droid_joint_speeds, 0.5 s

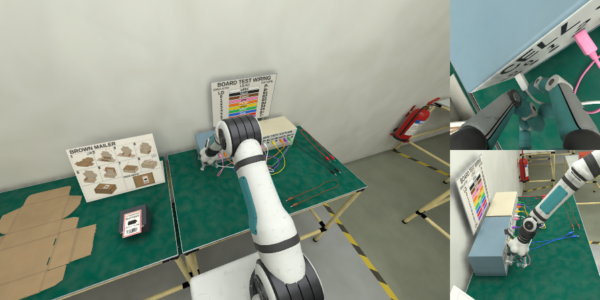R joints 0 52 87 25 13 158, 778 23 936, 49 9 -87, -87 4 -49, 39, tips 0 28 100, 11 6 141, 16 22 109, -16 22 108, -9 6 141. Torso joints 780. Base. Camera 19 160 1731, 69 -24 -68, -32 -95 0

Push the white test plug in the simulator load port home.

[0.00, 0.02, -0.02, -0.01, 0.00, 0.01, 0.75, 0.000, 0.000, 0.000, 0.000, -0.002, 0.001, 0.000, 0.000, 0.000, 0.000, 0.000, 0.000, 0.000, 0.000, 0.000, 0.000, 0.000, 0.000, 0.000]
